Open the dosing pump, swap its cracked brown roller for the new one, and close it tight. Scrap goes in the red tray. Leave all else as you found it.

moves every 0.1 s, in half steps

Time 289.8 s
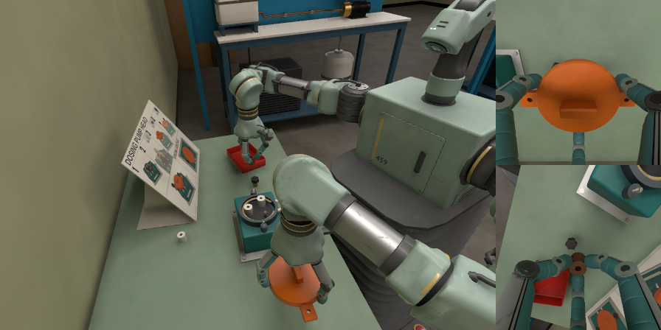C537 R495633431500600499401500483021t500482646i515509646m483509646e509591498 L516627318500600500566499424106t500562648i553470647m447471647e569583275

R482510639
R480510640501502502500
R482508629501502502500
R490508596
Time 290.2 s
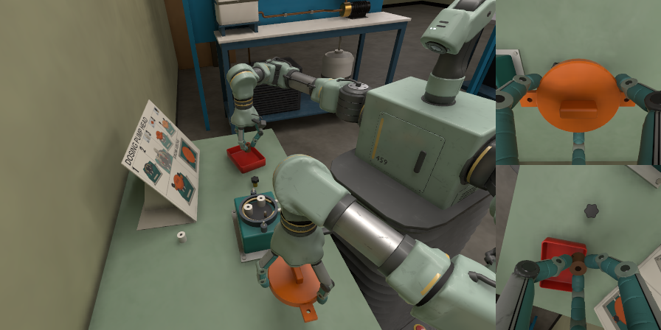C537 R491635453500600499401500485021t500482646i515509646m483509646e525592513 L516627318500600500566499424106t500562648i553470647m447471647e569583275

R496504560e540498525
R497502534e521496512
R498498521
R498500518
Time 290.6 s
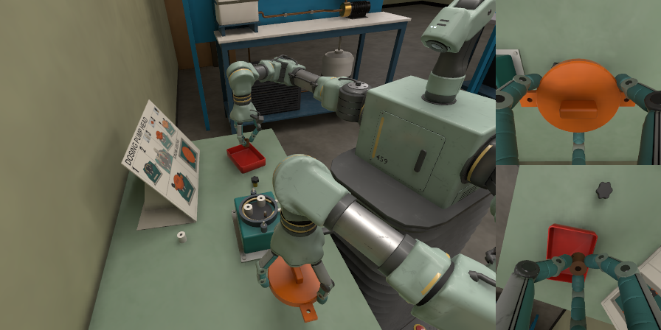C537 R490636461500600500401500485021t500482646i515509646m483509646e531592517 L516627318500600500566499425106t500562648i553470647m447471647e569583275

R500500520
R500500520
R500498520e514460505 Le498500504
R498498518e515458504
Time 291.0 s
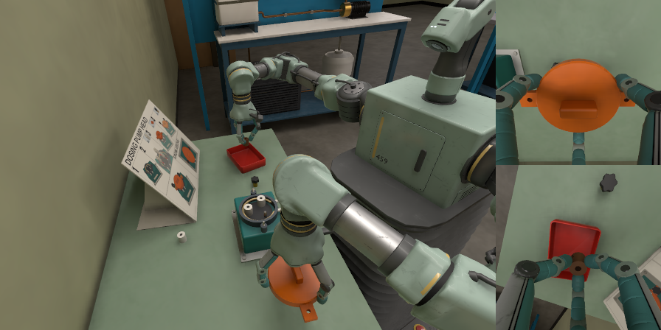C537 R490636464500600500401500485021t500482646i515509646m483509646e534589518 L516627318500600500566499425106t500562648i553470647m447471647e569583275

R498498518e511466502
R500500517e511472502
R500500517t500503499i497497499m504497499e511476502
R501500519e511476502
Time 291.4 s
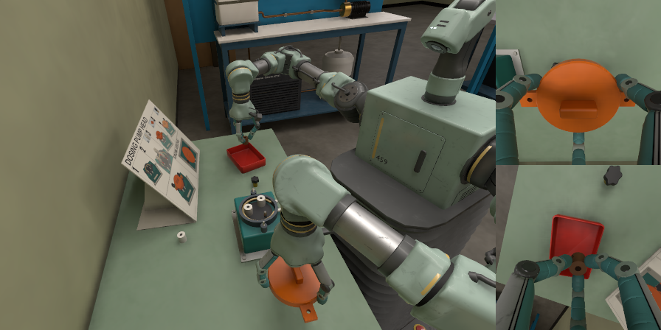C537 R489637467500600500401500485021t500482646i515509646m483509646e537583519 L516627318501600500566499424106t500562648i553470647m447471647e569583275

R501502519500502500500e511476502
R497522527
R497554537 Li482505500
R497572537
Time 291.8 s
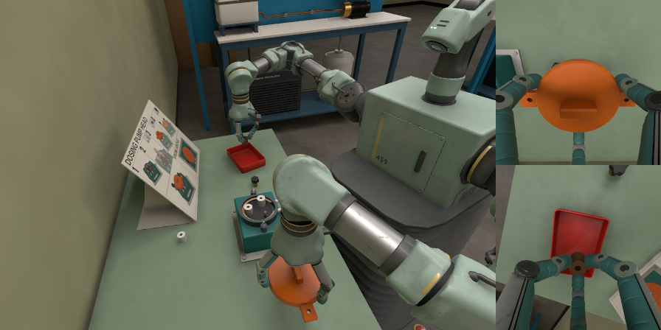C537 R488640471500600500401500486021t500482646i515509647m484509647e539579520 L516627318500600500566499424106t500562648i553470647m447471647e569583275

R499570526
R502550513t500504498i496497497m505497497
Rt500504499i497498498m504498498
hold
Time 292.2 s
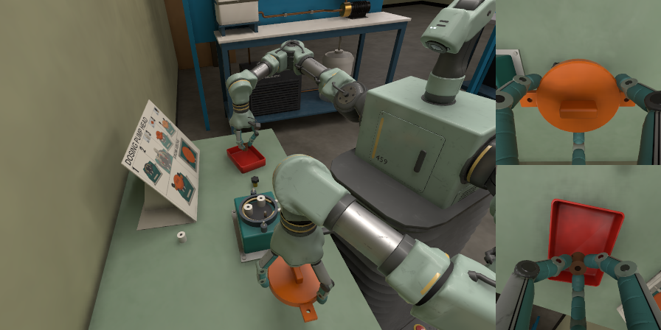C537 R488650474500600500401500486021t500482646i516508646m484509646e540579520 L516627318501600500566499424106t500561648i553470647m447471647e569583275

R504502499
Ri496498499
hold
hold
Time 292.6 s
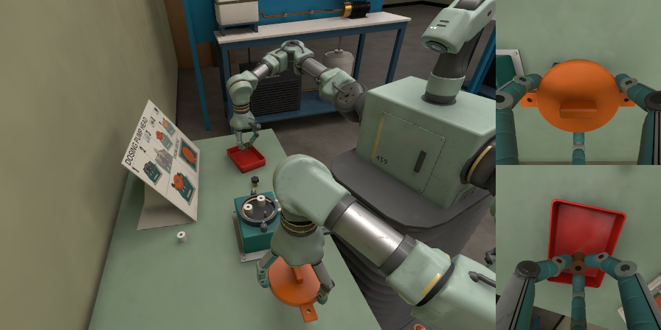C537 R488650474500600500401500486021t500482647i516509647m484510646e541579520 L516627318500600500566499425106t500561648i553470647m447471647e569583275

R502508496
R503524490
R503540488 Li483506500
R503548490
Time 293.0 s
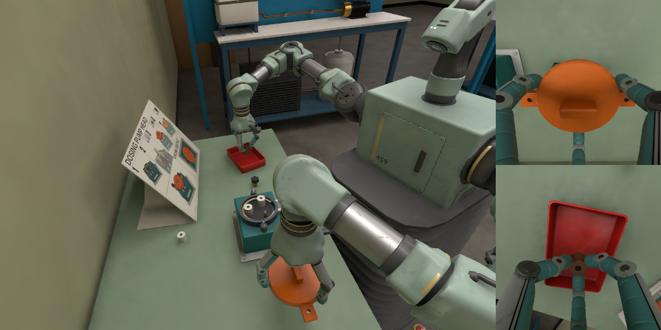C537 R488654473500600500401500486021t500482647i516509647m484510646e539580520 L516627318500600500566499425106t500561648i553470647m447471647e569583275

R502546496
R502538499i496498498m503496498
R503524500 Lt500494500
R504512499
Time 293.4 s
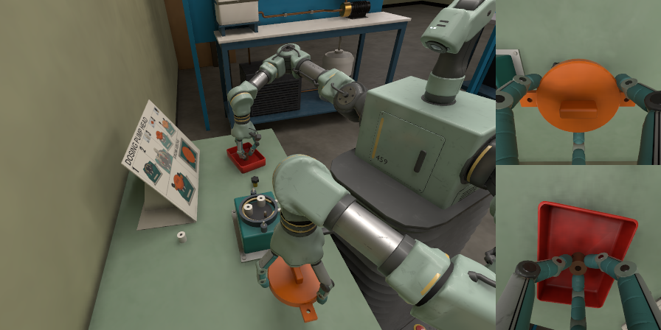C537 R488660473500600500401500486021t500482647i515509646m484509646e538582519 L516627318501600500566499424106t500561648i553470647m447471647e569583275

hold
hold
hold
hold
hold
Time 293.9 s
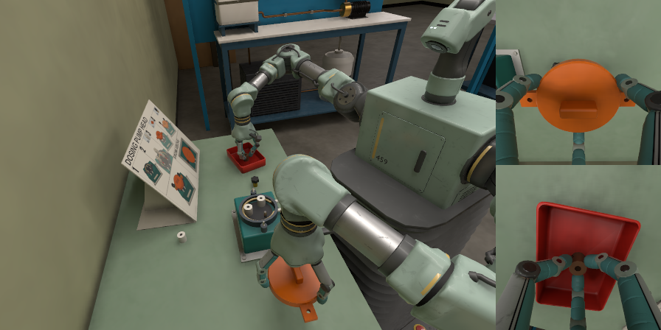C537 R488661473500600500401500486021t500482647i515509646m483509646e538582519 L516627318500600500566499425106t500561647i553470647m447471647e569583275

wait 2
Rt500502499i498499499m503498499
Rt500501500i499500500m501500500
Rt500499500i501500500m499501500
Rt500497500i502501500m498501500
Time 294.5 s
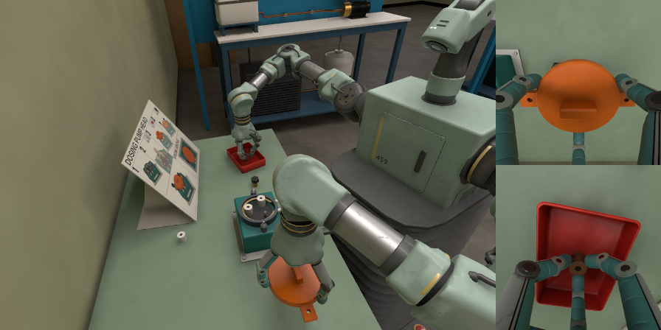C537 R488661473500600500401500486023t500481647i516509647m482510647e538582519 L516627318500600500566499425106t500561647i553470647m447471647e569583275

Rt500496500i503502500m497501500
R502496499t500494500i505503500m495502500
Rt500493500i507504500m494503500
Rm496503500
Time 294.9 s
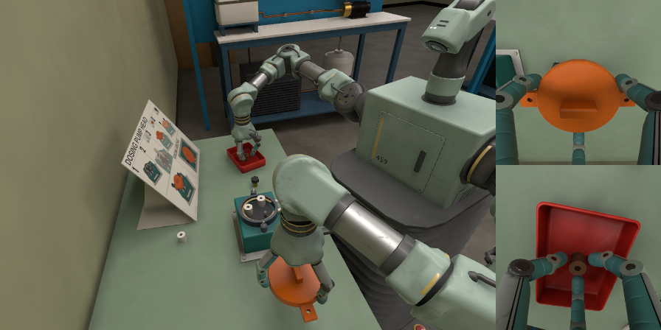C537 R488661473500600500401500486036t500474647i522513647m477512647e538582519 L516627318500600500566499424106t500561647i553470647m447471647e569583275

hold
hold
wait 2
R504492499
R504474499
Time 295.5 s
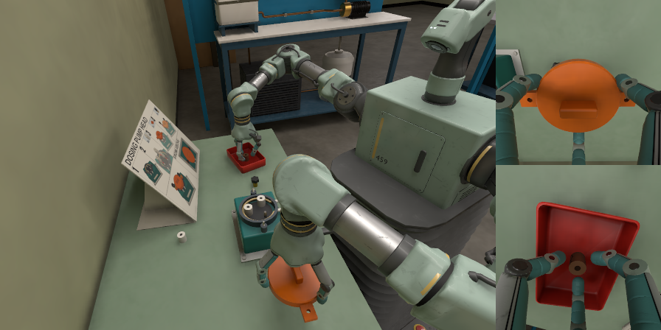C537 R488661473500600500401500486040t500472647i524514647m476514647e538582519 L516627318500600500566499424106t500561647i553470647m447471647e569583275

R502448496501504502500 Lm517505500
R499416488501512502500
R497398472500522500500
R489398441500532500500
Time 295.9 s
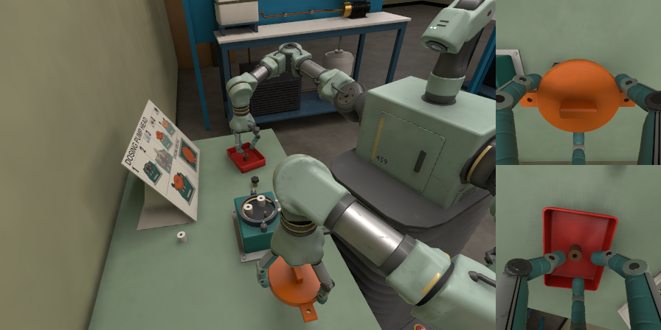C537 R487649470500600500400500493040t500472647i524514647m476514647e538581519 L516627318500600500566499425106t500561647i553470647m447470647e569583275

R482412410500538500500 Li482506500
R477432386500544500500e378636430
R475448373500548500500e365636405
R472454362497554500500e364598384
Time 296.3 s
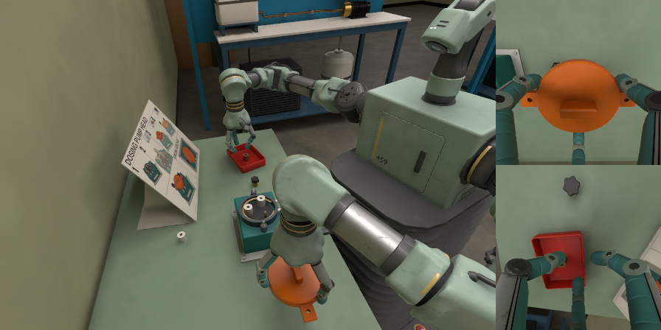C537 R483638454500600501401500516040t500472647i524514647m476514647e524597512 L516627318501600500566499424106t500561647i553470647m447470647e569583275

R473452357498556501500e371546373
R473450357500558500500e387504377
R474452358501558502500e399478378 L504496499
R471458361501560502500e411466377
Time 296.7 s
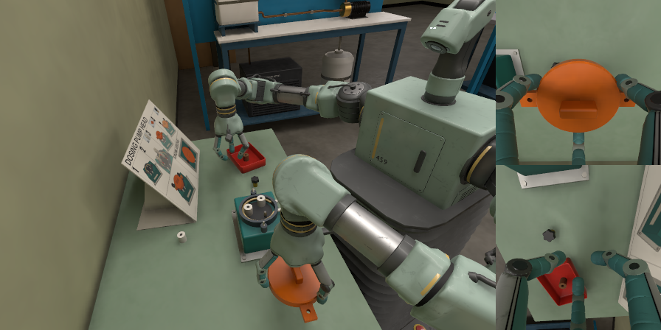C537 R478632431500600500411500546040t500472647i524514647m476514647e505602493 L516627318500600500566499425106t500561647i553470647m447470647e569583275

R468464360501560502500e421464374
R466470361498562501500e433462376
R465480360498562501500e441464375
R464492361500562503500e450472373
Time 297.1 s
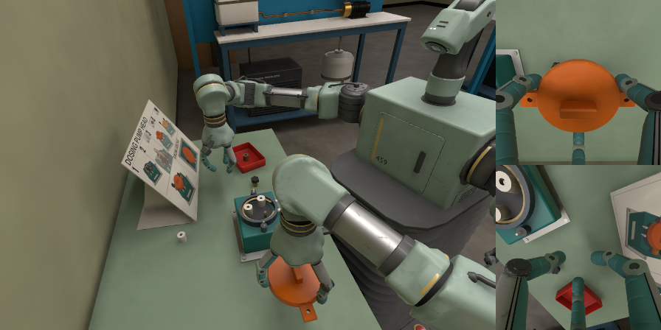C537 R472628409500600500432500573040t500472647i524514647m476514647e493596474 L516627318501600500566499425106t500561647i553470647m447470647e569583275

R461502360500560503500e459474372 Le500500500
R459514362500558503500e468478370
R456526367498556501500e476484374
R449538374498552501500e482496372
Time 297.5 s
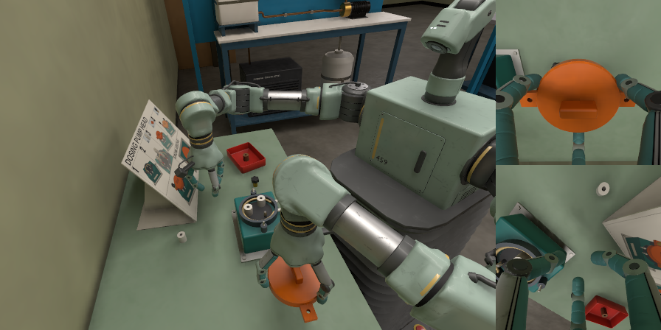C537 R465630388500600501458499591040t500472647i524514647m476514647e487592454 L516627318500600500566499425106t500561647i553470647m447470647e569583275

R438550390498548501500 Lt500495500
R424568415498540501500
R415582443498530501500
R408590475
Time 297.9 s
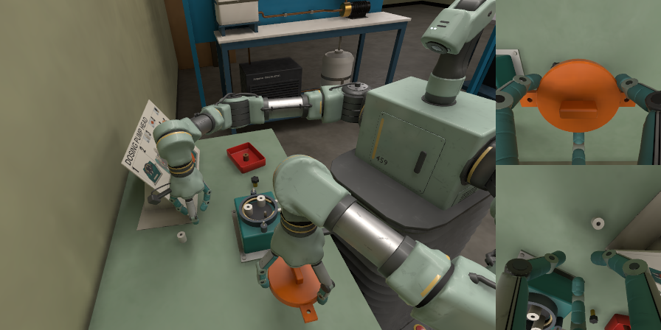C537 R453641374501600500478500598040t500472647i524514647m476514647e486594436 L516627318500600500566499425106t500561647i553470647m447470647e569583275

R412588497500508503500
R427574508
R447556511
R469534508
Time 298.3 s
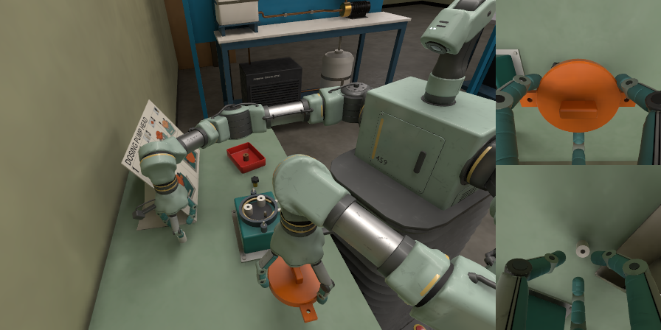C537 R441652374500600501480500598040t500472647i524514647m476514647e487599429 L516627318500600500566499424106t500561647i553470647m447470647e569583275

hold
hold
hold
hold
R504510502
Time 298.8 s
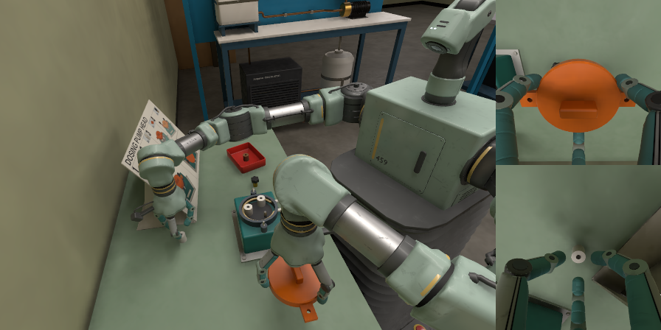C537 R440654375500600500480500598040t500472647i524514647m476514647e487600428 L516627318500600500566499424106t500561647i553470647m447470647e569583275

R504522502
R505532504
R504534502
R504532502
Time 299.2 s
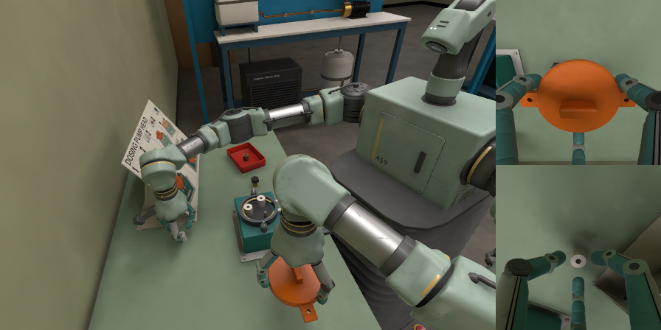C537 R440658375500600500480500598040t500472647i524514647m476514647e487603428 L516627318500600500566499425106t500561647i553470647m447470647e569583275

R504528502
R503518500
hold
hold
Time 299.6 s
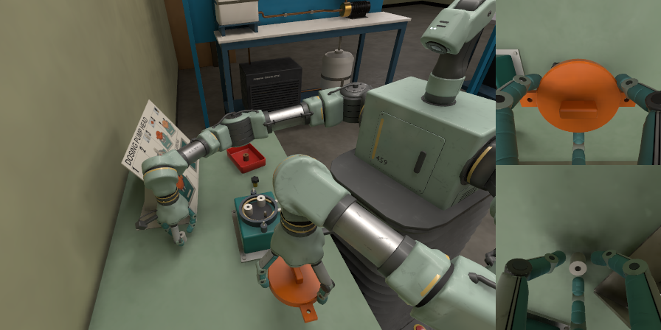C537 R440662375500600500480500598040t500472647i524514647m476514647e487605428 L516627318500600500566499425106t500561647i553470647m447470647e569583275

hold
hold
Rt500505500i497498500m504498500
Rt500513500i490494500m511494500
Rt500513500i490494500
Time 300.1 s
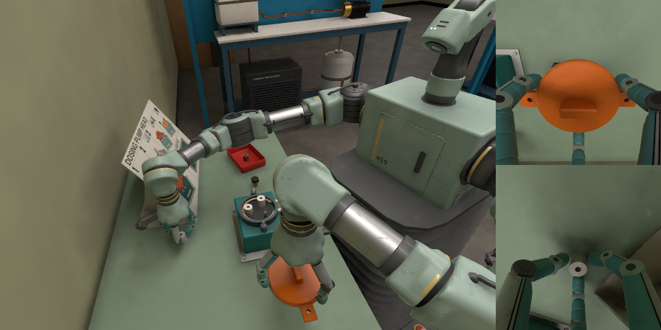C537 R440663375500600500480500598026t500480647i519511647m482510647e487606428 L516627318500600500566499424106t500561647i553470647m447470647e569583275

Rt500502499i498499499m503499499
Rt500505498i494496497m507496497
Rt500506497i493496496m507496496
Rt500506498
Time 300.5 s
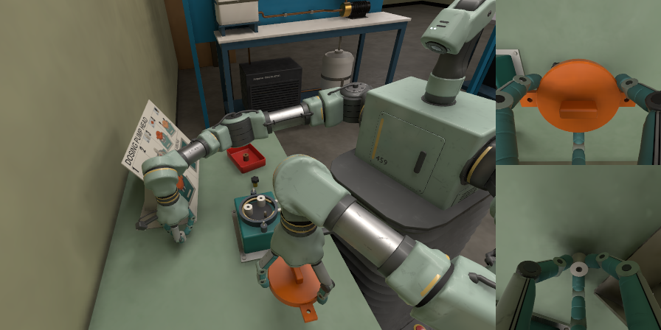C537 R440663375500600500480500598020t500483646i516509646m485509646e487606428 L516627318500600500566499425106t500561647i553470647m447470647e569583275

hold
R506494501
R510478500
R519456499e500488503
R530422498
